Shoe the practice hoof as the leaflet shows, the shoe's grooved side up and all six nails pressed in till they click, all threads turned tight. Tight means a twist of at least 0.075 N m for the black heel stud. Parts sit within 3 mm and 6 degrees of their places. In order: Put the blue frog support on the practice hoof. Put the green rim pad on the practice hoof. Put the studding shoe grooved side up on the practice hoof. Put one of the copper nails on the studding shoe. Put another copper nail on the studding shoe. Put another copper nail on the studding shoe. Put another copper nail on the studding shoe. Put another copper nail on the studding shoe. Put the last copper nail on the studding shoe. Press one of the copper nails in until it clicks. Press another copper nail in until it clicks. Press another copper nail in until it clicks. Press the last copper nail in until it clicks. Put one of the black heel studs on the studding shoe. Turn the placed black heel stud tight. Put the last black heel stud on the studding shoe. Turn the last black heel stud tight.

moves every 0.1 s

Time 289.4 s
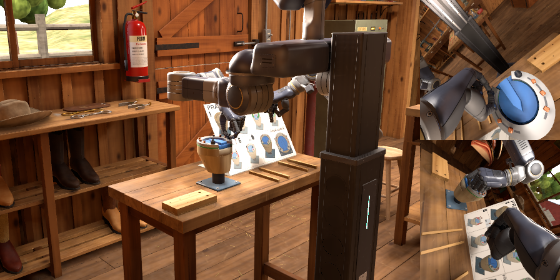C515 R560598690483597518402484493000t521544580i517548625m507544574r490540566l478539560e644607666 L518611662500600500439501579003t518467606i518442608m506456563r490457556l478458551e478555616

hold
hold
hold
Lm500500501r500500501l500501501
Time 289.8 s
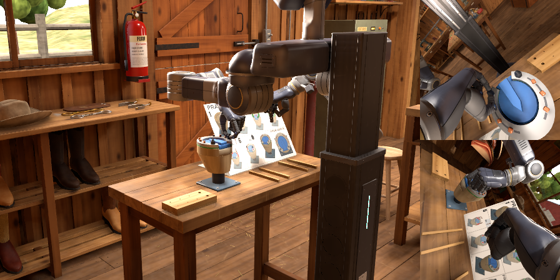C515 R560598690483597518402484493000t521544580i517548625m507544574r490540566l478539560e644607666 L518611662500600500439500579003t518467606i518442608m506456563r490457556l478458551e478555616

Le500508499
Le501514500
Lt499499499i500503498
Lt500499500i500501500r500500499
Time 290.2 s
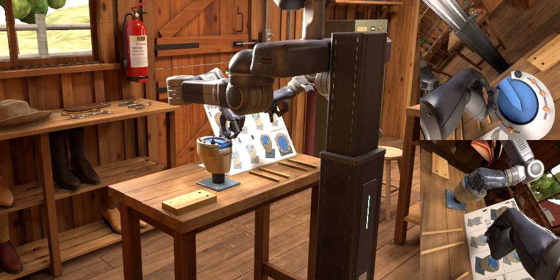C515 R560598690483597518402484493000t521544580i517548625m507544574r490540566l478539560e644607666 L518611662500600500438500579003t518467606i518441608m506456564r490457557l478459552e478558616

L500500499500496500500t500501500i500499500m500500499l500499499
L500500499500488500500t500503500i500497500
L499500499500479500500t500505501i500496500
L499500499500469500500t500506501i499493500m500500502r500500502l501500501e480505480
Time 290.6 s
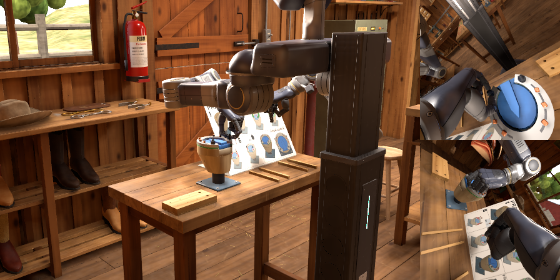C515 R560598690483597518402484493000t521544580i517548625m507544574r490540566l478539560e644607666 L518611663500600500421500562009t518471607i518438608m506456563r490457556l478458551e475560612

L499500499501460500500t500503500i499495500m500501506r500503503l501502503
L499499499501453500500m500502507r500502506l501503505
L498499499500449499500m500501507r500500504l500501503
L498499499500448499500m500500505r500500503l500500502e475506457
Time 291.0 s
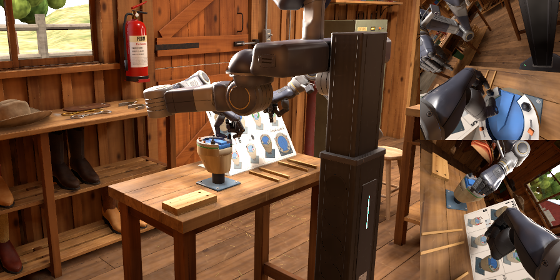C515 R560598690483597518402484493000t521544580i517548625m507544574r490540566l478539560e644607666 L517611663500600500400500493012t518473607i517434608m506457571r490459562l478460555e463564597

L499499499500449500500m500499504r500500502l500500502
L499499499501451500500r500500502e483487465
L499499499501454499500r500500502
L500499498500459499500r500500502l501500502
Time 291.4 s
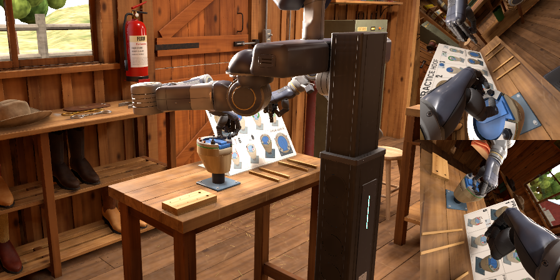C515 R560598690483597518402484493000t521544580i517548625m507544574r490540566l478539560e644607666 L516611663500600500430500428013t518473607i517434608m506457574r490459564l478461557e456559581

L500499498500463499500e497472492
L500499498500465500500r500500502e499477498
L500500498500465500500l500500501
L500500498500465500500
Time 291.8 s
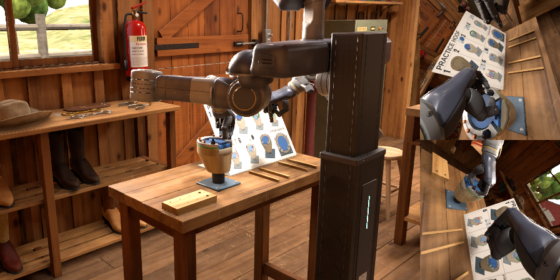C515 R560598690483597518402484493000t521544580i517548625m507544574r490540566l478539560e644607666 L516611662500600499477499403013t518473607i517434608m506457574r490459566l479461559e455550580

L500499499500464499500
L500499499500459499500
L500499499500454500500
L500499499500451501500e524501546
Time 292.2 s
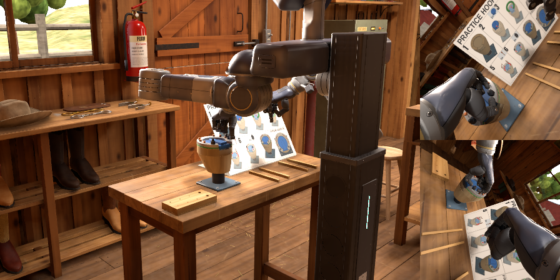C515 R560598690483597518402484493000t521544580i517548625m507544574r490540566l478539560e644607666 L516611662501600500540499409013t518473607i517434608m506457574r490459566l478461559e460550591

L500500498500448500500
L501500498500447500500e534505546
L502501497499447500500e537490542
L501500497498451501500e538474535
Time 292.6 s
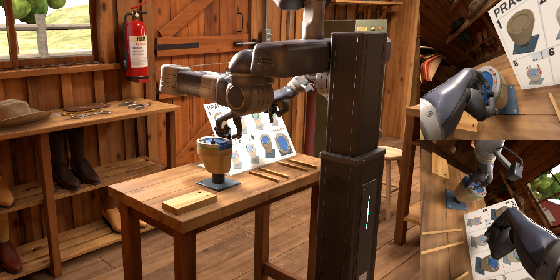C515 R560598690483597518402484493000t521544580i517548625m507544574r490540566l478539560e644607666 L517611661501600500594499465013t518473607i517434608m506457574r490459566l478461559e473550611

L501499497499456501500e534468525
L501499498500465500500e527473516
L501499498500475500500e518482509
L500499498500486499500e511490505
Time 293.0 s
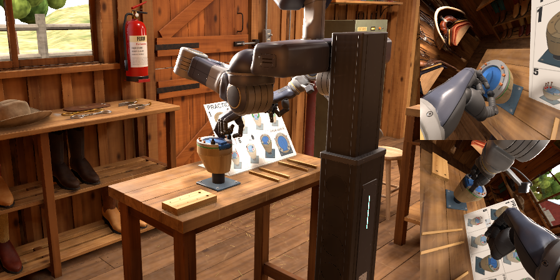C515 R560598690483597518402484493000t521544580i517548625m507544574r490540566l478539560e644607666 L517611661500600500599500512013t518473607i517434608m506457574r490459566l478461559e485538619

L500499499500495499500
L500500499500499500500
hold
Lt500497500i501503500
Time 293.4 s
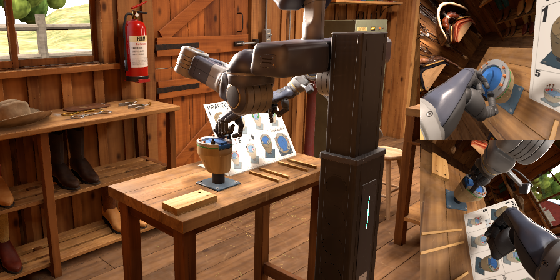C515 R560598690483597518402484493000t521544580i517548625m507544574r490540566l478539560e644607666 L517611661500600500599500514012t518473607i517434608m506457574r490459566l478461559e486537620

Lt500495500i501506500e502496500
L500499498
Li500505500e503493500
L499499498500501500500t500498500e504491500
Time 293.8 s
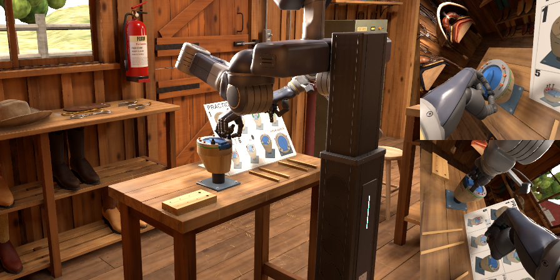C515 R560598690483597518402484493000t521544580i517548625m507544574r490540566l478539560e644607666 L517611661500600500599500514005t518469607i518440608m506457574r490459566l478461559e487535620

L499500499500508500500t500499498i501504498r500500499e501492498
L499500499500516500500t501491495i502510494m500500497r500500497l501500498
L499500498500526500500t501487493i503513492
L499499499500536500500t501488494i502511493m500500497r500500497l501500497
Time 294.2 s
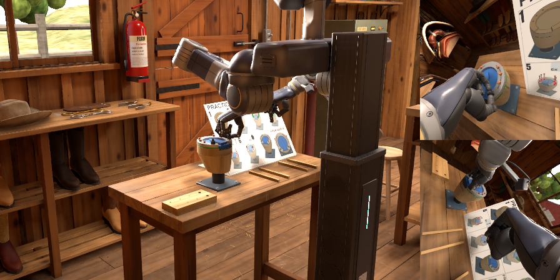C515 R560598690483597518402484493000t521544580i517548625m507544574r490540566l478539560e644607666 L517611661500600500598500482002t517467606i522443607m506456571r490459564l479461558e485532617

L499499500500544500500t501489495i500511495m500500497r500500497
L499499500500549500500i499511494m500500497l501500498
L499499499500552500500m500500497r500500497l500500498e468490462
L499500499500552499500t501491496i502510495m500500497l500500498
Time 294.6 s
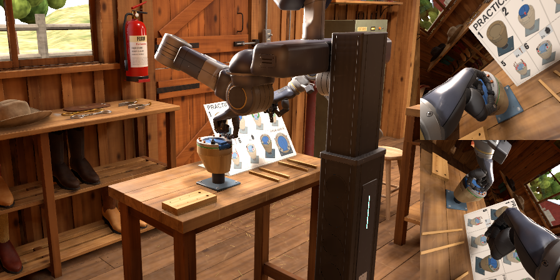C515 R560598690483597518402484493000t521544580i517548625m507544574r490540566l478539560e644607666 L516611662500600499559500419002t517466606i522442608m506456568r490460561l479461555e473528604

L500500500500550499500t501494497i498508496m500500497r500500497l500500498
L500500500500547499500t502496498i498506497m500500497r500499497l500499498
L500500499501541499500t501497498i500505497m500500497l500499498e485498469
L500500499501533499500t501498499i501504498m500499498e495490480
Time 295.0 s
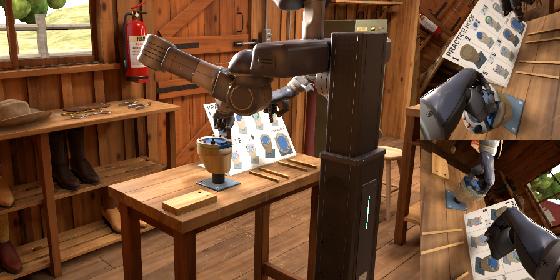C515 R560598690483597518402484493000t521544580i517548625m507544574r490540566l478539560e644607666 L516611662500600499495499400003t518467606i518442608m506456564r490459558l479460552e463528587

L500500500500528500500t500499499i501503498m500499500r500499499l500499500
L500500500500526500500m500500502r500499501e497499492
L500500500501525499500i500503499m500500503r500500502l500500502
L500500500501526500500e487527493
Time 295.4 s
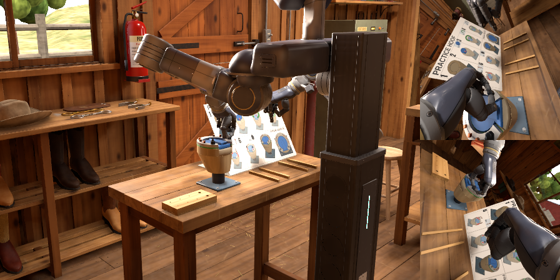C515 R560598690483597518402484493000t521544580i517548625m507544574r490540566l478539560e644607666 L517611662500600500457500410003t519467606i518441608m506456566r490458559l478459553e461528583

L500500500500527500500m500500502
L500500500500527500500r500500501
L500500500500532500500i501504498e495542506
L501500500500540500500
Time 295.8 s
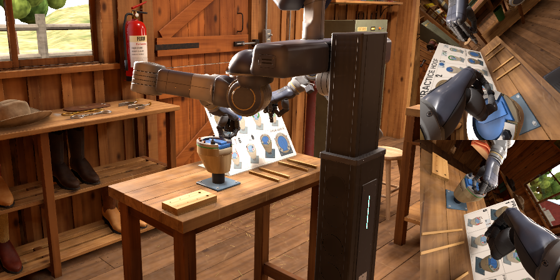C515 R560598690483597519402484493000t521544580i517548625m507544574r490540566l478539560e644607666 L517611663500600499421500439003t519467606i518441608m506456567r490459560l478460554e457545582

L501500499501546500500t499498499i501505498m500500499r500500499l501500499e508534526
L501500499501550500500m500500498
L502500498500552501500i501505497r499499498l500499498e522511542
L501500498500553501500m500500498
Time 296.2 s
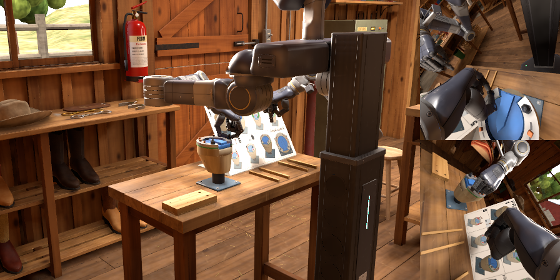C515 R560599690483597518402484493000t521544580i517548625m507544574r490540566l478539560e644607666 L518611663500600500401500512003t518467606i518441608m506456566r490458558l478459553e462556596

L501500498500551501500e531500543
L501500498500547500500
L500500498500540500500t500497498r500500499e528497529
L500500497500530501500i501506497m500499499
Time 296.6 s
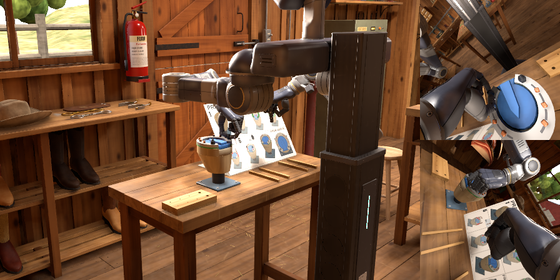C515 R560598690483597518402484493000t521544580i517548625m507544574r490540566l478539560e644607666 L518611662501600500429501570003t518467606i519442608m506456565r490458558l478459552e475556612

L500500498500520501500i501505498r500499498l500500499
L500500498500509500500t499499499i500504498r500499499
Li500503499m500501502r500500501l501501501
Lm500501503r500501503l501501502
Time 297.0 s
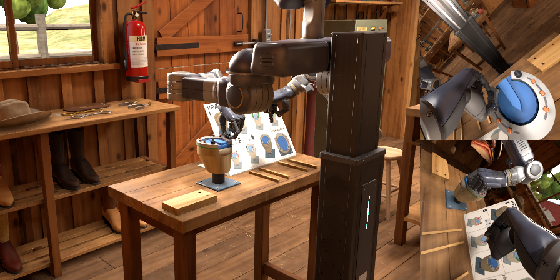C515 R560598690483597518402484493000t521544580i517548625m507544574r490540566l478539560e644607665 L518611662501600499438501579003t518467606i518442608m506456565r490458557l478459552e478555616

Ll501501503
Lm500500502
hold
L500500498
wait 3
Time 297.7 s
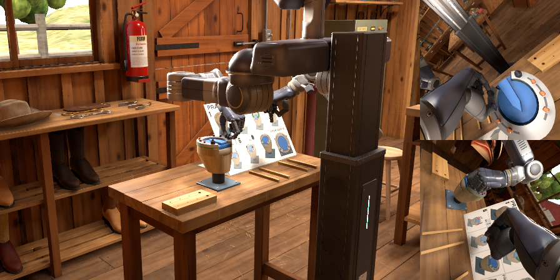C515 R560598690483597518402484493000t521544580i517548625m507544574r490540566l478539560e644607665 L518611662500600499438501579003t518467606i518442608m506456567r490458560l479460554e478555616

Le501506501
Le501512500
Lt500499500r500500501
Lt500499500i500501500r500500501
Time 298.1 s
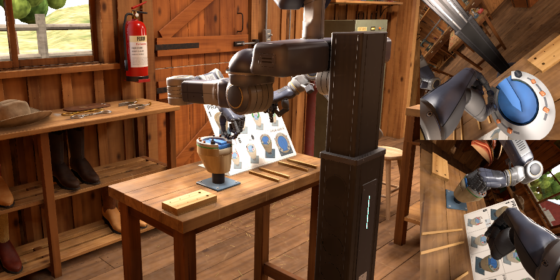C515 R560598690483597518402484493000t521544580i517548625m507544574r490540566l478539560e644607665 L518611662501600499438501579003t518467606i518442608m506456567r490458560l479460554e478558615

L500500498500499501500t500501500i500499500r500500499
L500500499500492501500t500503500i500498500r500500499
L500500499501482500500t500504500i500496500
L499500499501471500500t500505502i499496500e480504481
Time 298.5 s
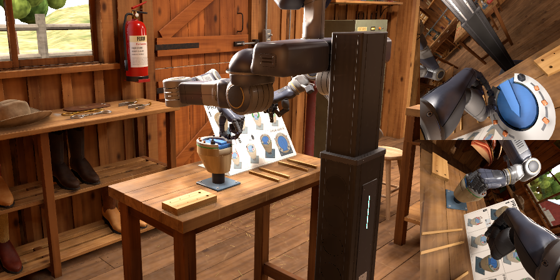C515 R560598690483597518402484493000t521544580i517548625m507544574r490540566l478539560e644607665 L518611662500600500424500565008t518470606i518438608m506456567r490458560l479460554e475559613

L499499499500462500500t500502500i499494500m500500503r500500502l500500502
L499499499500455499500m500501505
L499499499501450499500m500500505l500500503
L498499499501448500500i500500499m500500504r500500502
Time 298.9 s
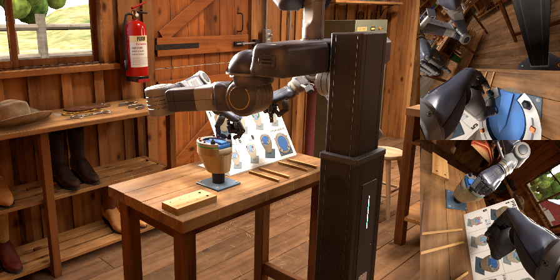C515 R560598690483597518402484493000t521544580i517548625m507544574r490540566l478539560e644607666 L517611663500600500400500499012t518472607i517433608m506457572r490458562l478460557e464563598

L498498499500448500500r500500502e478498459
L499499499500451499500r500500502l500500501
L499500499501453500500r500500502e487482471
L500499499500458500500
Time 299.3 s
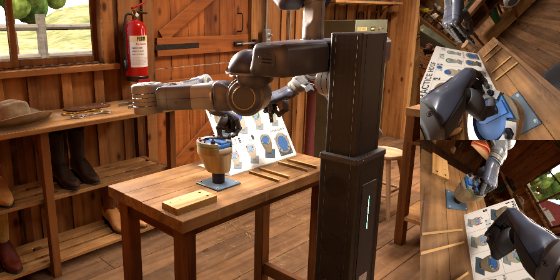C515 R560598690483597518402484493000t521544580i517548625m507544574r490540566l478539560e644607666 L516611663499600500427499432011t518472606i517434607m506456574r490458564l478460558e456559582

L500499498500463499500r500501501l501501501e496472490
L500500498500465499500r500501501
L500500498500465500500e499496500
Re500500503 L501500498500464500500r500501501l500500501e502524507
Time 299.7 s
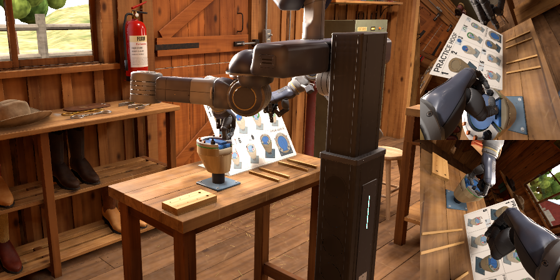C515 R560599690483597518402484493000t521544580i517548625m507544574r490540566l478539560e644607666 L517611662500600499472499404011t518472606i517434607m506456574r490459565l479461559e455551580

L500499499500462500500e505526515
L499498499500458500500
L499499499500454500500e514503535
L500500499500451500500
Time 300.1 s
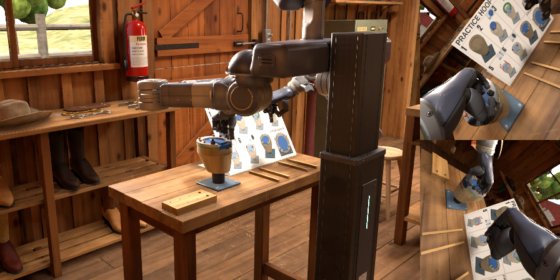C515 R560599690483597518402484493000t521544580i517548625m507544574r490540566l478539560e644607666 L516611662501600500537499407011t518472606i517434607m506456574r490460566l478461560e459558590

L500500498500449501500e530503549
L501500497499447501500e535499549
L501501497499447501500e536481545
L501500497499450501500e536468537
